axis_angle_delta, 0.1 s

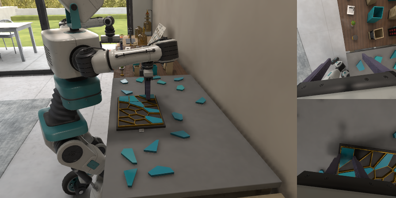R 403 -104 33, 0 0 -100, -43 -90 0, 47. L 389 360 141, 0 0 -100, 90 -44 0, 128. Base. Camera -180 -1049 568, 47 76 -45, 85 -53 0

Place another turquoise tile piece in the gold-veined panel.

right position: 0.0 0.0 0.0; rotation: 0.01 -0.71 0.71 0.5; gripper: 6.2
left position: 0.0 0.0 0.0
base: 0.0 0.0 0.0
